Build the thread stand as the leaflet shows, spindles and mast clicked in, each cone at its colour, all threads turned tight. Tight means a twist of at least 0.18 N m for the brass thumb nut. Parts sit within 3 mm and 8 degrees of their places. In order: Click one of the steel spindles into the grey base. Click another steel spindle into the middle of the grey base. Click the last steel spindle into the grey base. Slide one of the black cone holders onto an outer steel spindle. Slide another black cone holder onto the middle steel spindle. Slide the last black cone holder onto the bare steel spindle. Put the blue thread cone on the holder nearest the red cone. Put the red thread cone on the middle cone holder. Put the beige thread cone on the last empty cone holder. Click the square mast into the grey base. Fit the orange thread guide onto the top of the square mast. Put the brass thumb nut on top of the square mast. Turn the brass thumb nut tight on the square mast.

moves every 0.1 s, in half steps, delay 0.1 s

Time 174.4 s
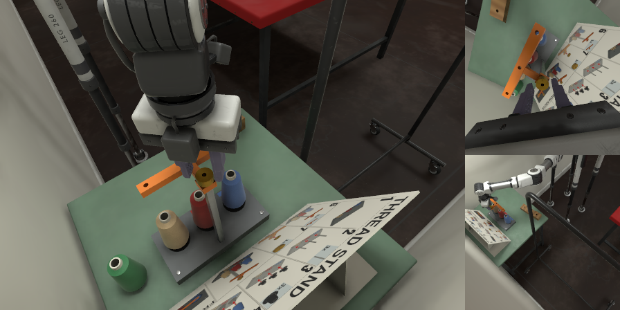C552 R482586306499600501600501500035e475530395

R500504500500392500500
R500504500500392500500
R500504500500392500500e504508499
R500504500499392498500
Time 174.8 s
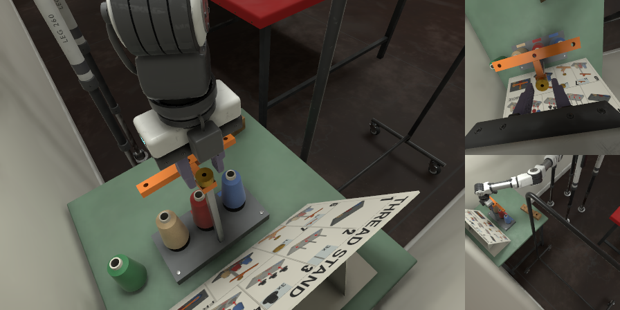C552 R482587306499600501572499570035e475530395

R500504500499392498500
R500504500500394500500
R500504500500394500500e502506499
R500504500500392500500
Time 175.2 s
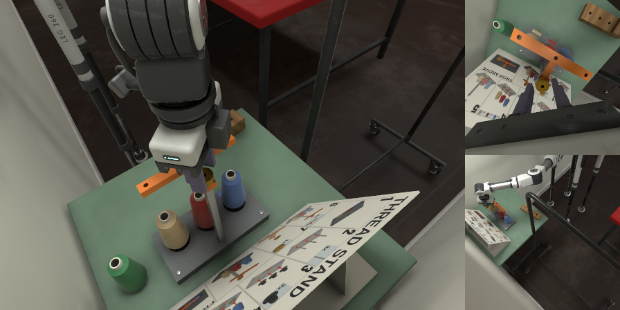C552 R482588306500600502495498600035e476530395

R500504500500392500500
R500504500500392500500
R500504500500400500500
R500502500499436498500
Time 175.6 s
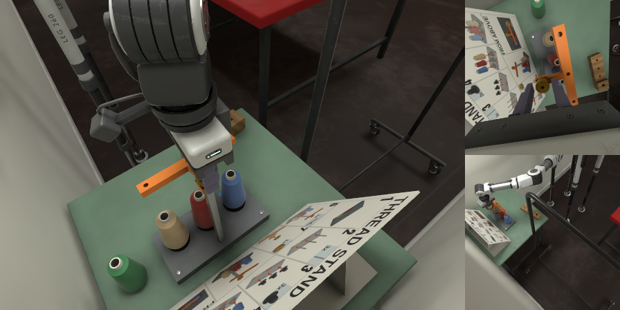C552 R482588306499600502435498576035e476530395

R500500500499474498500
hold
R500500500500500500464
hold
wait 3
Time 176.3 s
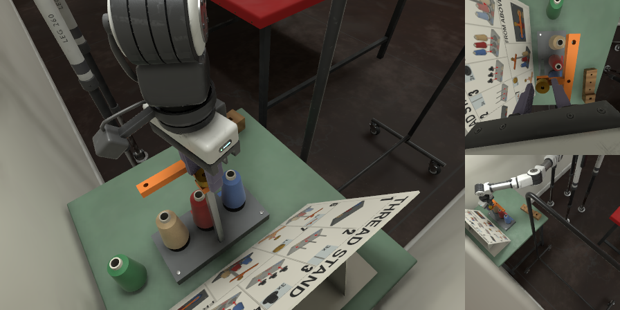C552 R482588306500600502426499568035e475530395

hold
hold
hold
hold
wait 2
